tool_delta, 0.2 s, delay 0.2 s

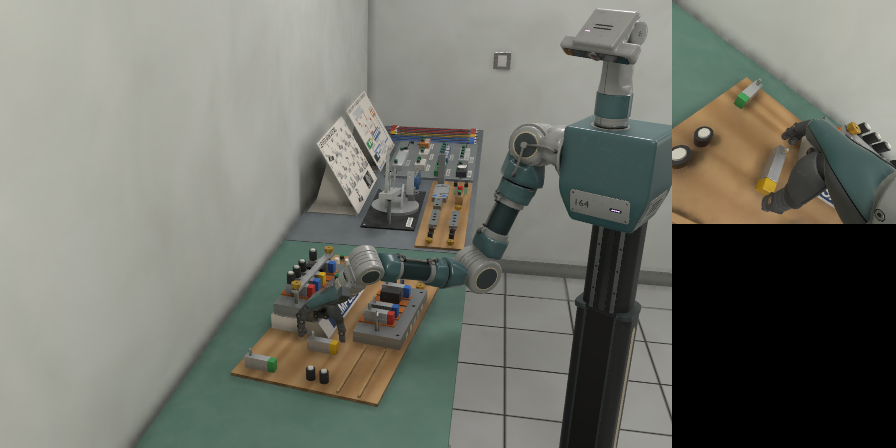R -42 902 1506, 0 100 1, -94 -1 34, 87, tips 15 -4 124, 24 98 125, 7 98 125, -10 40 66, -22 39 59. Base. Camera 959, 0 38 93, 100 1 0

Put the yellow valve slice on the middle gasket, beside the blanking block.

R499499522500500501499m500500500r500500500l500500499 B500500500
